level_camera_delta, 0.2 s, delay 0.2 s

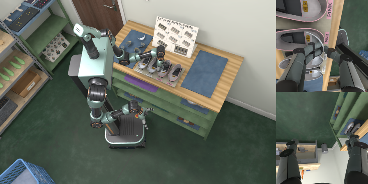R -126 1525 632, 37 93 -1, 27 -10 96, 126, tips 0 -75 146, 12 74 147, -12 74 147. L -19 1605 1126, -6 99 -10, -52 -12 -85, 2, tips 0 11 145, 12 -9 146, -12 -9 146. Base. Camera 1726, -12 86 49, 99 14 0

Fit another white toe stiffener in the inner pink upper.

R503501500 L503501500500500500498t500489495i500510496m500511495 B500500500
